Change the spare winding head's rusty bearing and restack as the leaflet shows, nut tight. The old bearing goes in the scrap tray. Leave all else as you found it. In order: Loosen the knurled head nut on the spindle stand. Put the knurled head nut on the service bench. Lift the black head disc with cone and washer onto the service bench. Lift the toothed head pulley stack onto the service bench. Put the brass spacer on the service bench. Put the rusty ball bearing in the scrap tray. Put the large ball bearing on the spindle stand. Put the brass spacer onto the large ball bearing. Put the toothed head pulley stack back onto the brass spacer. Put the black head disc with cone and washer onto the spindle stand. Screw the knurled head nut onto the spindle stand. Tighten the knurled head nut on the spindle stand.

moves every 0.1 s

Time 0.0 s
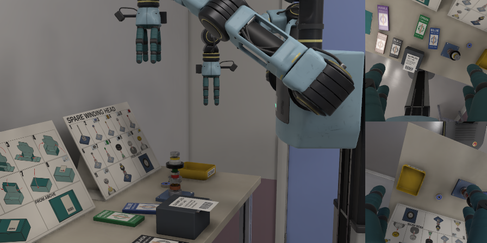C510 R523555660500600500495500400112t519434631i519566631m481566631r481434631e599487659 L476516573500600500505500600112t519566631i519434631m481434631r481566631e523490520

R501499499 L502500498
B498498503
B493492509
B485483519
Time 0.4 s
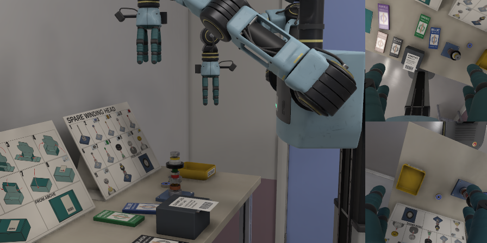C510 R523555660501600500497500400112t519434631i519566631m481566631r481434631e599487661 L477516572500600500503500600112t519566631i519434631m481434631r481566631e525490520

B478475528
B472467536
B467461543
B463456549
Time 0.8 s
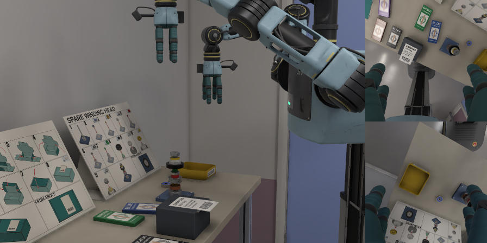C510 R524555665500600500507500400112t519434631i519566631m481566631r481434631e600487674 L488515574500600500493500600112t519566631i519434631m481434631r481566631e540490527

B460452553
B458449555
B458448556
B459449555
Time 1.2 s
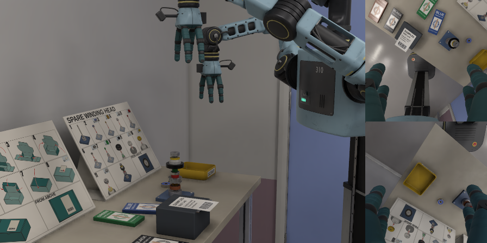C510 R524555676500600500526500403112t519434631i519566631m481566631r481434631e597487695 L505516578500600500475500597112t519566631i519434631m481434631r481566631e563490540

B460452553
B463456549
R501499497 B468461543
B473467536
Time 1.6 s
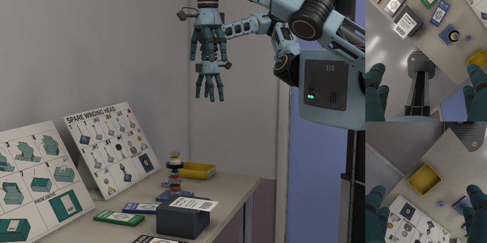C510 R523555683500600500539500408112t519434631i519566631m481566631r481434631e591487713 L517515584500600500461500592112t519566631i519434631m481434631r481566631e581490555

B478475529
B485483520
B492491510
hold
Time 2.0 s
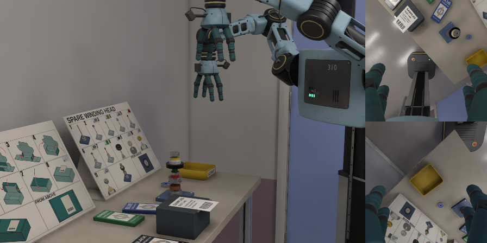C510 R522555686500600500544500410112t519434631i519566631m481566631r481434631e588487720 L522515587500600500457500590112t519566631i519434631m481434631r481566631e588490561

hold
hold
hold
hold
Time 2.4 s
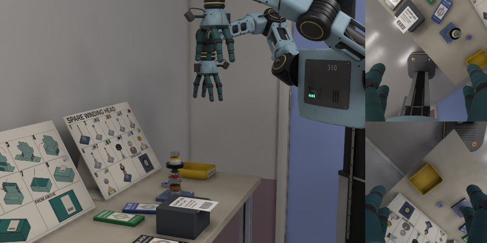C510 R521555685500600500544500410112t519434631i519566631m481566631r481434631e588487720 L521516586500600500457500590112t519566631i519434631m481434631r481566631e588490562

hold
hold
hold
hold
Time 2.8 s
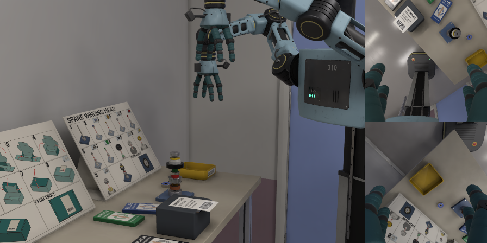C510 R522555685500600500543500410112t519434631i519566631m481566631r481434631e588487720 L521516586500600500457500590112t519566631i519434631m481434631r481566631e588490562

hold
hold
hold
hold
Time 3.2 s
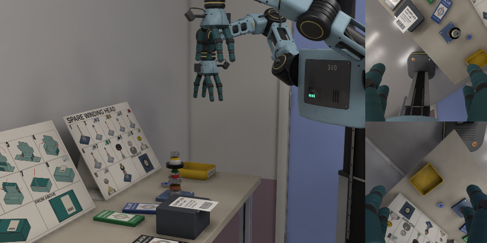C510 R522555685500600500544500410112t519434631i519566631m481566631r481434631e589487720 L521516586500600500457500590112t519566631i519434631m481434631r481566631e588490562

R499501499498502500500e497506504
R496504499494506500500e495514510
R492508498490510499500e492525517
R488514496486513498500e488536522
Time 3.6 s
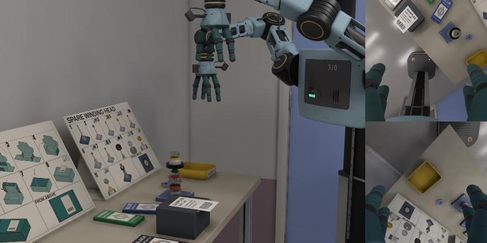C510 R520557685501600493537493407112t519434631i519566631m481566631r481434631e587490723 L521516586500600500457500590112t519566631i519434631m481434631r481566631e588490562

R484519491482515496500e481548524
R479525483480517494500e472558522
R476530472479517491500e464565517
R474533458481516488500e454568508
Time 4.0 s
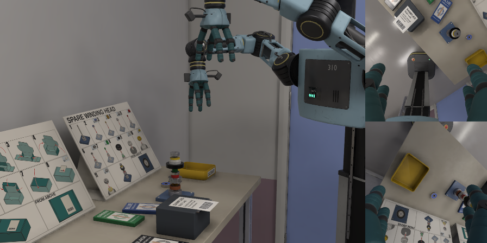C510 R513565679505595470518470406112t519434631i519566631m481566631r481434631e580507730 L521516586500600500457500590112t519566631i519434631m481434631r481566631e588490562

R473534443484512486500e442566495
R473531429488509485500
R475526417494506485500e427547465 Le499501503
R479519410501503487500e426533452
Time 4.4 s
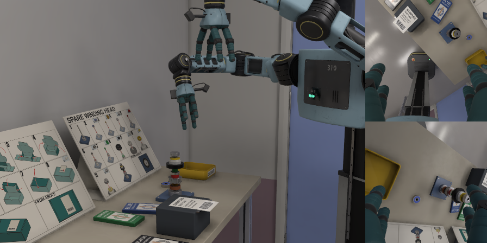C510 R504575656517588457501456410112t519434631i519566631m481566631r481434631e560527726 L521516586500600500457500590112t519566631i519434631m481434631r481566631e588490562

R482510408508501491500e428514441 Le499501501
R486501412514500496500e434497434
R488494420519500502500e445481430 Le498505503
R488487432521501507500e457469431
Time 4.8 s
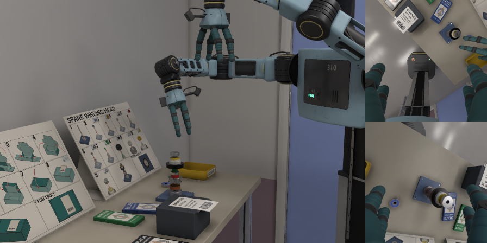C510 R498576629523593471499470405112t519434631i519566631m481566631r481434631e537530706 L521516586500600500457500590112t519566631i519434631m481434631r481566631e588490561

R488483444522503512500e468463434
R487479456521505515500e479462441
R488478466518505515500e488464450
R489479476515505514500e494468459
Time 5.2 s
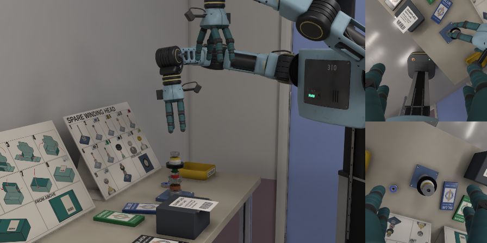C510 R493570615509599492498492400112t519434631i519566631m481566631r481434631e529518687 L521516586500600500457500590112t519566631i519434631m481434631r481566631e588490562

R491483484511504512500e498476470
R494488490507503508500e500484481
R498493495503502505500
hold
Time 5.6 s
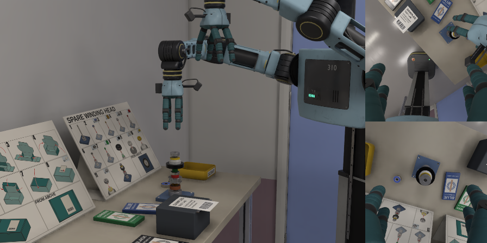C510 R491567612501600500495500400112t519434631i519566631m481566631r481434631e528512679 L521516586500600500457500590112t519566631i519434631m481434631r481566631e588490562

hold
hold
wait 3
R503499499
hold
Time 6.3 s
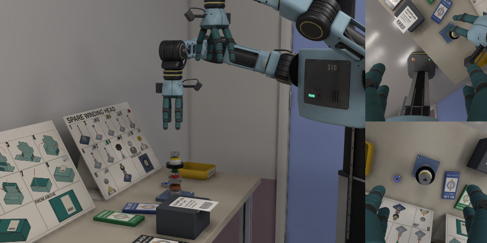C510 R491567612500600500494500400112t519434631i519566631m481566631r481434631e528511679 L521516586500600500457500590112t519566631i519434631m481434631r481566631e588490562

R503499499
hold
hold
R503506500t500502500i500498500m500498500r500502500
R503514501t500512500i500488500m500488500r500512500
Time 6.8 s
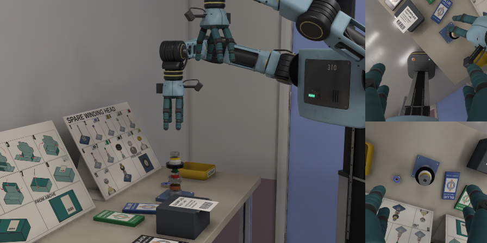C510 R491568612500600500495500400112t519435631i519565631m481565631r481435631e528511679 L521516586500600500457500590112t519566631i519434631m481434631r481566631e588490562

R504527501
R504536502t500511500i500489500m500489500r500511500
R504536501t500511499i500490499m500490499r500510499
R503530501t500511500i500489500m500489500r500511500
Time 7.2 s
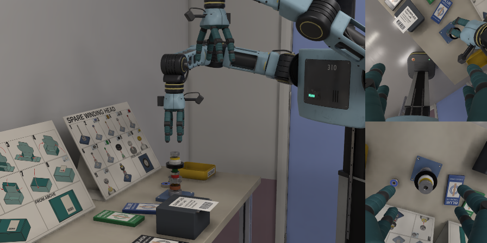C510 R492578612500600500495500400084t519451631i519551631m481551631r481449631e527515680 L521516586500600500457500590112t519566631i519434631m481434631r481566631e588490562

R503518501t500511500i500489500m500489500r500511500
Rt500512500i500488500m500488500r500512500
R502502500t500512500i500489500m500489500r500511500
Rt500512500i500489500m500489500r500511500
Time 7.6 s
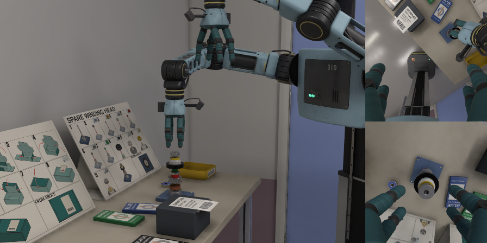C510 R492582613500600500494500400057t519465631i519538631m481538631r481462631e527517680 L521516586500600500457500590112t519566631i519434631m481434631r481566631e588490562

Rt500512500i500488500m500488500r500512500
Rt500505500i500488500m500488500r500512500
Rt500505500i500495500m500495500r500505500
Rt500503500i500494500m500494500r500506500
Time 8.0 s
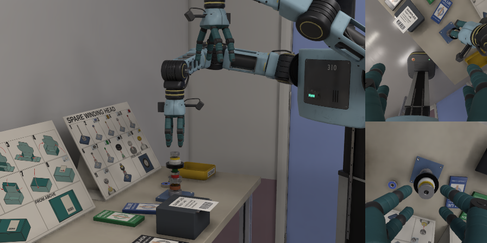C510 R492582613500600500494500400038t519473631i519528631m481528631r481472632e527517680 L521516586500600500457500590112t519566631i519434631m481434631r481566631e588490562

Rt500504499i500495499m500495499r500505499
R502502499t500502500i500498500m500498500r500502500
R501510499500504500500t500505500i500494500m500494500r500506500
R501517500500506500500i500495500m500495500r500505500
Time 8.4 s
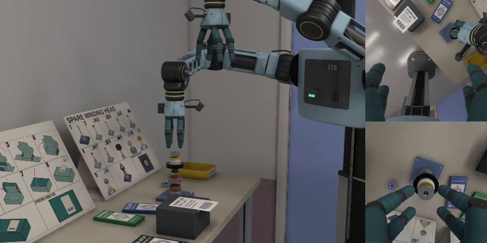C510 R492584612500600500493500400029t519478631i519523631m481523631r481477631e527517680 L521516586500600500457500590112t519566631i519434631m481434631r481566631e588490562

R501522500500506500500t500505500i500495500m500495500r500505500
R501522500500504500500t500505500i500494500m500494500r500506500
R501518500t500505500i500495500m500495500r500505500
R501513500t500505500i500495500m500495500r500505500
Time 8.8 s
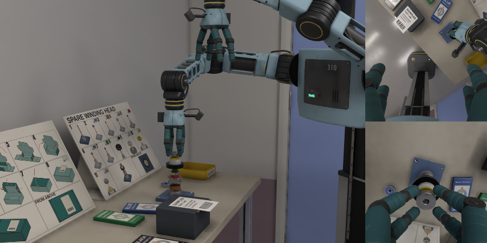C510 R492591613500600500488500401017t519484631i519517631m481517631r481483631e526520679 L521516586500600500457500590112t519566631i519434631m481434631r481566631e588490562

Rt500505500i500494500m500495500r500506500
Rt500505500i500495500m500495500r500505500
Rt500505500i500495500m500495500r500505500
Rt500505500i500495500m500495500r500506500
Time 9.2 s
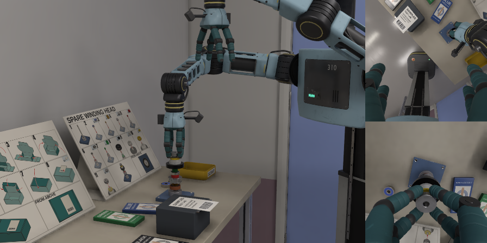C510 R492592613500600500488500401006t519489631i519511631m481512631r481489631e526521679 L521515586500600500457500590112t519566631i519434631m481434631r481566631e588490562

Rt500500499i500495500m500497500r500505500
Rt500499500i500494500m500500499r500501500
Rt500504498i500495497m500494497r500505497
R502500500501501500500t500509497i500490495m500488495r500511495
R502500500501499500500t500512495i500487492m500484493r500516492
